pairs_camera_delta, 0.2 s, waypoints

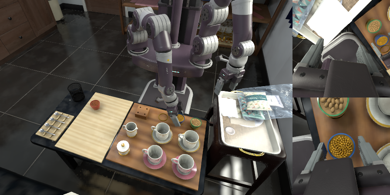R 180 115 958, 38 72 58, -32 69 -65, 74. L 386 -40 854, 1 69 73, -93 27 -24, 78. Base. Camera 822, -1 -69 -73

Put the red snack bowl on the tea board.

R: position x=-2 y=-5 z=-5 | L: rotation rx=+0.1 ry=+0.0 rz=+0.0 | base forward=+0 left=+0 turn_left=+0.0
